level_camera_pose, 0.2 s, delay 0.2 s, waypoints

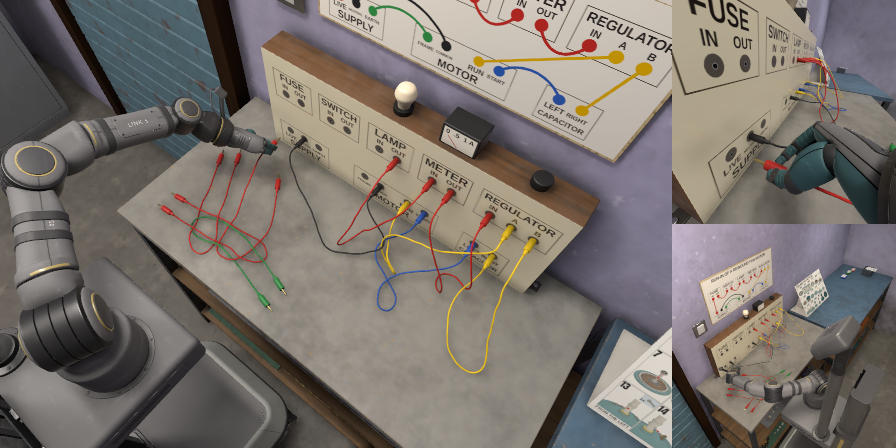R -161 855 724, 39 78 50, 79 0 -61, 2, tips 14 29 104, 13 49 105, 6 38 53. Base. Camera 1739, 0 86 51, 100 0 0
R460714431539578550579500439002t500500500i500500500m500500500 B500500500

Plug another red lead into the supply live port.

R463716436539577550579500438000t501512496i502488496
